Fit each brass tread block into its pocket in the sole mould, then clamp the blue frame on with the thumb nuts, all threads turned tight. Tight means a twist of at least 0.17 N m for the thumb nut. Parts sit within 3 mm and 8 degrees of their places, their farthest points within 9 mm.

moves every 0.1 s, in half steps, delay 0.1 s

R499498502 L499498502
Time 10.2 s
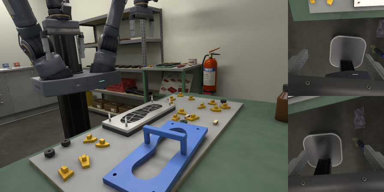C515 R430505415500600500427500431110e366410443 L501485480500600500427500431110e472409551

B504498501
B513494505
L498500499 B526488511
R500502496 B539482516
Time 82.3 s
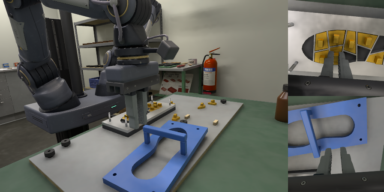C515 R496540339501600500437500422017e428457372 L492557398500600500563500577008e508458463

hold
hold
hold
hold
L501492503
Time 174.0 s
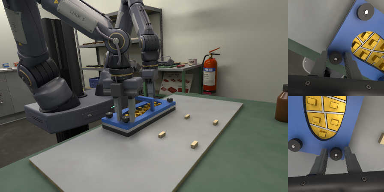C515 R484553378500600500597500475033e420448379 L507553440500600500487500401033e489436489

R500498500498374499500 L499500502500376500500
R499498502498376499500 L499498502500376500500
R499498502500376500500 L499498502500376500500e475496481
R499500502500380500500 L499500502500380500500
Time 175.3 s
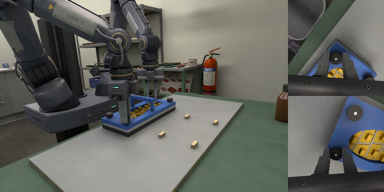C515 R484553378500600500521500598022e416455368 L507553440500600500600500491023e478434481

R499500502500572500500 L497500501500572500500
R499500502500600500500 L497500501500600500500
R499500502500614500500 L497500501500616500500
R499500502500622500500 L499500502498624499500
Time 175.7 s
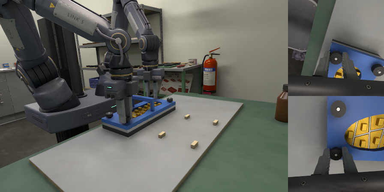C515 R484553378500600500560500580022e417453371 L507553440500600500586500449023e481435483

R499500502500624500500 L499500502500624500500
R499500502500626500500 L499500502500626500500
R499500502500626500500 L500500500498624499500
R499500502500624500500 L500500500500624500500
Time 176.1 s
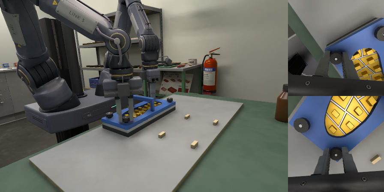C515 R484553378500600500600500505022e420449376 L507553440500600500516500401023e487436488

R499500502500622500500 L498500499500622500500
R497500501500624500500 L498500499500624500500
R497500501500624500500 L498500499500624500500
R497500501500624500500 L498500499500624500500
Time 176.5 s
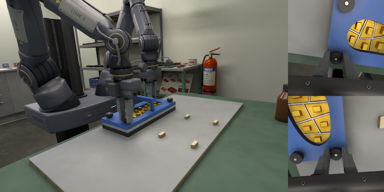C515 R484553378500600500567500426022e422446382 L507553440500600500435500424023e493437491

R497500501500624500500 L498500499500624500500
R497500501500626500500 L498500499500626500500
R497500501500626500500 L498500499500626500500
R499500502500624500500 L498500499500624500500
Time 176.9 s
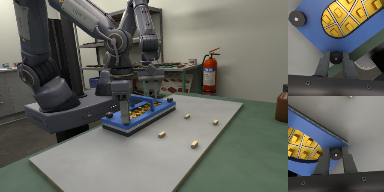C515 R484553378500600500486500401022e425444388 L507553440500600500400500502023e497439494

R498500504500622500500 L498500499500624500500
R498500504500626500500 L498500499500626500500
R498500504500624500500 L496500498500624500500
R498500504500622500500 L496500498500622500500
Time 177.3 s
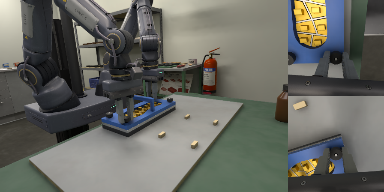C515 R484553378500600500415500448022e428442395 L507553440500600500439500579023e502441497

R498500504500624500500 L496500498500626500500
R498500504500626500500 L496500500500626500500
R498500504500626500500 L496500500500626500500
R498500504500624500500 L496500500500624500500
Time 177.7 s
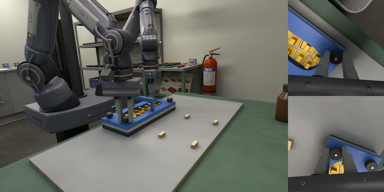C515 R484553378500600500405500532022e432441403 L507553440500600500521500598023e507444500

R499500502500620500500 L497500501500622500500
R499500502500610500500 L497500501500610500500
R499500502500586500500 L497498501500586500500
R499500502500550500500 L497498501500550500500
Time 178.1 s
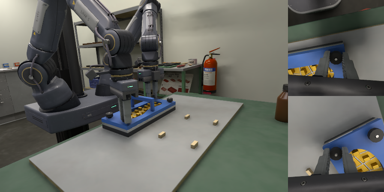C515 R484553378500600500461500592022e437441412 L507553440500600500587500550023e511447502

hold
hold
R499500502500500500510 L497498501500500500510
hold
